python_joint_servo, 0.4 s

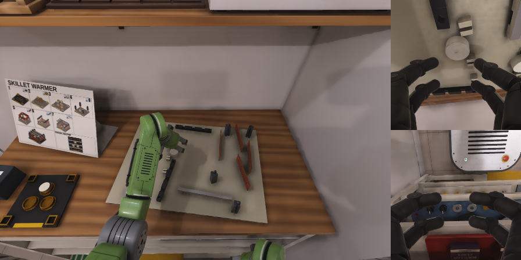R joints -5 -45 -1 132 147 105 62, 173 -191 767, 0 0 -100, 0 100 0, 34, tips 19 -25 130, 18 25 131, -18 25 131, -18 -25 130. L joints -9 -4 48 72 150 110 43, 595 89 943, 40 -16 -90, 37 93 0, 48, tips 19 32 147, 18 -32 146, -18 -32 146, -18 32 147. Torso joints 749. Base. Head 0 49. Camera 109 0 1593, 66 0 -75, 0 -100 0
right.servo_j([-0.084, -0.779, -0.010, 2.305, 2.563, 1.828, 1.078])
right.gripper.move(0.034)
right.move_thumb(0.019, -0.025, 0.130)
right.move_index(0.018, 0.025, 0.131)
right.move_middle(-0.018, 0.025, 0.131)
right.move_ring(-0.018, -0.025, 0.130)
left.servo_j([-0.160, -0.077, 0.832, 1.264, 2.615, 1.928, 0.747])
left.gripper.move(0.048)
left.move_thumb(0.019, 0.032, 0.147)
left.move_index(0.018, -0.032, 0.146)
left.move_middle(-0.018, -0.032, 0.146)
left.move_ring(-0.018, 0.032, 0.147)
torso.move(0.749)
base.move(0.000, 0.000, 0.000)
head.move(-0.001, 0.851)

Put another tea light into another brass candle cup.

left.servo_j([-0.156, -0.076, 0.831, 1.263, 2.618, 1.925, 0.744])
head.move(-0.003, 0.851)
